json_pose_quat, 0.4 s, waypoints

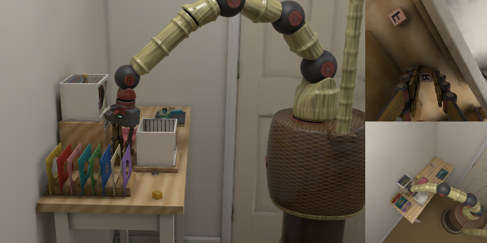R 710 254 33, 10 -2 -100, -90 41 -10, 24. Camera 351 1686 594, 10 -95 -29, -99 -11 1
{"arm": {"position": [0.710, 0.254, 0.033], "rotation": [0.036, -0.540, 0.840, -0.034], "gripper": 0.024}}

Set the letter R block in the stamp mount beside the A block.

{"arm": {"position": [0.710, 0.254, 0.037], "rotation": [0.035, -0.540, 0.840, -0.034], "gripper": 0.017}}
